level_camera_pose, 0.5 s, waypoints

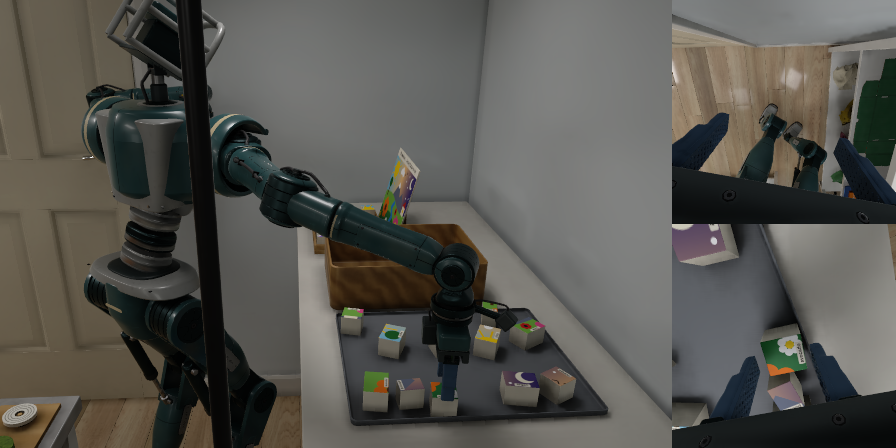R 189 567 766, 0 100 -1, -9 -1 -100, 54. L -414 439 1728, 0 100 -1, 98 0 -19, 110. Base. Camera 630, 0 35 94, 100 -1 0
R547642441500600499491499400054 L397610682500600499598500481110 B500500500

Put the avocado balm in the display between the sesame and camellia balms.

R547647441500600499492499400049 B501500500
